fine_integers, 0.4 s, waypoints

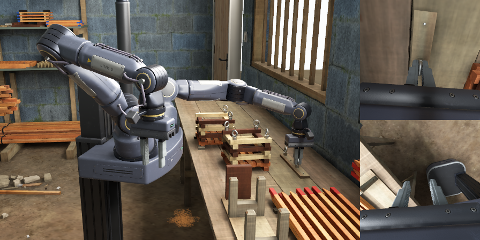R 241 -466 283, 0 0 -100, -99 16 0, 38. L 643 269 39, 0 0 -100, -94 -35 0, 6. Base. Camera 569 -1402 670, -25 93 -27, 97 26 -1
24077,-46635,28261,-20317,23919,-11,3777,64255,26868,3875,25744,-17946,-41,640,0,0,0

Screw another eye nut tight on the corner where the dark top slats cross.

24052,-46612,28278,-20319,23922,-11,3778,57752,29616,15843,27610,-14931,-2,48,-7,8,1
